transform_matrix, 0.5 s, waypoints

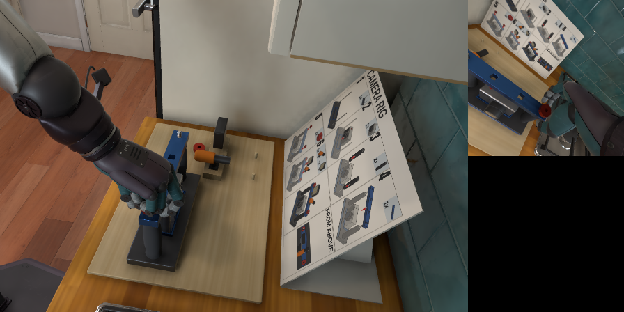R 542 71 166, -1 -1 -100, 97 25 -1, 37, tips 15 21 124, 24 73 125, 6 73 126, -10 40 66, -22 39 60. Camera 753 -268 643, -17 72 -68, 94 33 10
matrix: -0.249 0.969 -0.007 0.542 0.968 0.249 -0.014 0.071 -0.012 -0.011 -1.000 0.166; gripper: 0.037; thumb: 0.015 0.021 0.124; index: 0.024 0.073 0.125; middle: 0.006 0.073 0.126; ring: -0.010 0.040 0.066; little: -0.022 0.039 0.060

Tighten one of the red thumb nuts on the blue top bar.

matrix: -0.865 0.502 -0.005 0.543 0.502 0.865 0.000 0.069 0.004 -0.002 -1.000 0.167; gripper: 0.036; middle: 0.006 0.072 0.125; ring: -0.010 0.041 0.066; little: -0.021 0.039 0.060
